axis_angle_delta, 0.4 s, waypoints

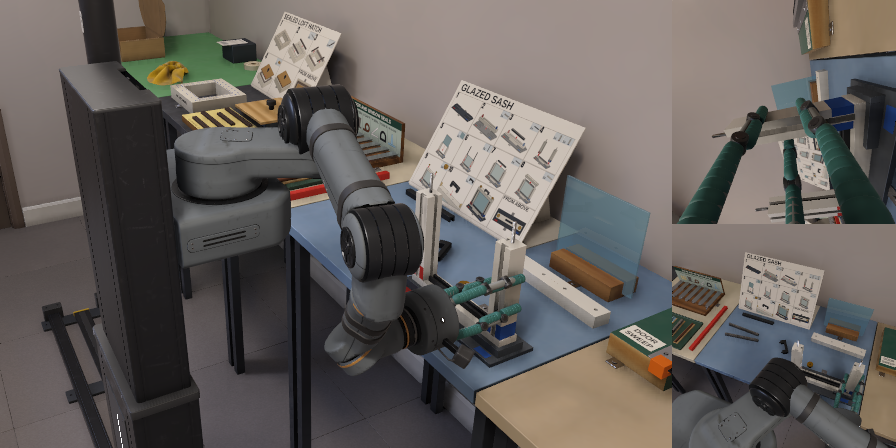R 455 -263 131, 100 -1 3, 2 -50 -87, 51. Base. Camera -298 -1001 769, 44 77 -45, 87 -49 1

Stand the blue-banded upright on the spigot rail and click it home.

position: 0.2 0.0 -0.1; rotation: -0.13 0.90 0.41 1.2; gripper: 6.8
base: 0.0 0.0 0.0
